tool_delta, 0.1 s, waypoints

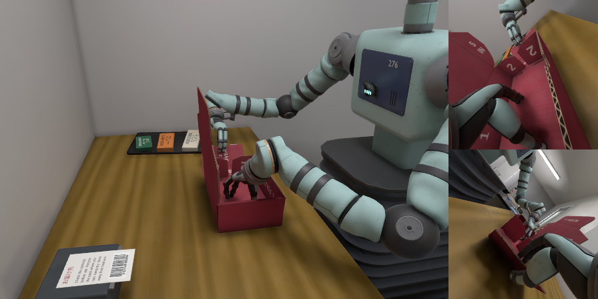R -10 437 988, -1 91 -42, 21 -41 -89, 24, tips 12 21 104, 18 58 106, 3 58 105. L 48 468 716, -2 100 2, 65 3 -76, 80, tips 13 7 104, 18 -85 105, 3 -85 105. Base. Camera 481, 0 40 91, 100 0 0

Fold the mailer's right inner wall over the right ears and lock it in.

R499500502501500500498t500502500i500497499m500498500 L499501511498501500485t502495501i500500500m500499502 B500500500
